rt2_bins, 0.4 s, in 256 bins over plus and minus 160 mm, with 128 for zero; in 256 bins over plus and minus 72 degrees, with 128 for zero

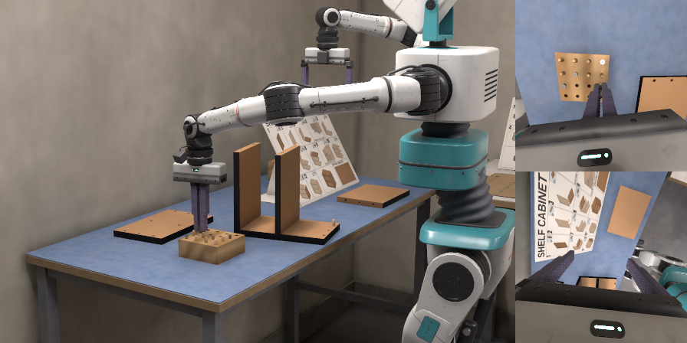R 466 -251 325, 0 0 -100, -100 0 0, 128. L 576 329 64, 0 0 -100, 100 9 0, 6. Base. Camera -392 1944 605, 44 -88 -21, -89 -45 0

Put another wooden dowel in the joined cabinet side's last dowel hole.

0 128 128 128 128 128 128 1 113 120 153 128 128 128 255 128 128 128
